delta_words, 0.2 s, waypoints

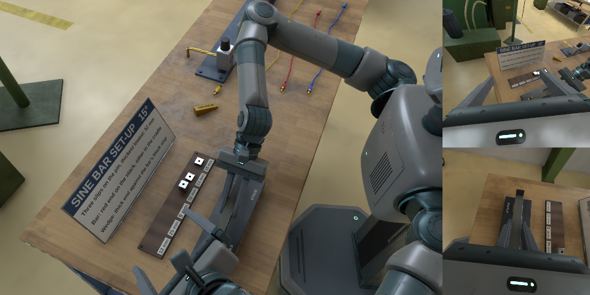R 21 861 410, -24 81 -54, -91 0 41, 25. L -105 631 233, -48 60 63, 65 -24 72, 128. Base. Camera 1834, 0 81 58, 100 0 0

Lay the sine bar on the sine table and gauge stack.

R left 1 down 1 tipaway 0 close 11 L right 1 away 1 tipaway 0 B500500500
